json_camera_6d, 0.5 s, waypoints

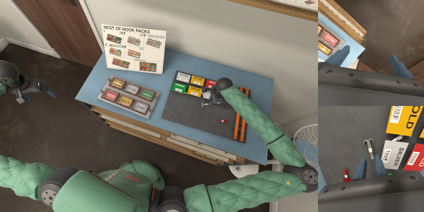R 343 -30 1027, -2 38 92, -4 -92 38, 24. L -582 -46 772, -2 37 93, -98 15 -8, 110. Base. Camera 1000, 2 -37 -93
{"right": {"position": [0.343, -0.030, 1.027], "rotation": [-0.999, 0.034, -0.034, -0.044, -0.924, 0.379], "gripper": 0.024}, "left": {"position": [-0.582, -0.046, 0.772], "rotation": [0.173, 0.915, -0.365, -0.985, 0.155, -0.080], "gripper": 0.110}, "base": [0.000, 0.000, 0.000]}

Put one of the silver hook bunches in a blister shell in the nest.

{"right": {"position": [0.341, -0.014, 1.067], "rotation": [-0.998, 0.041, -0.041, -0.054, -0.928, 0.368], "gripper": 0.024}, "left": {"position": [-0.582, -0.046, 0.772], "rotation": [0.173, 0.915, -0.365, -0.985, 0.155, -0.079], "gripper": 0.110}, "base": [0.000, 0.000, 0.001]}
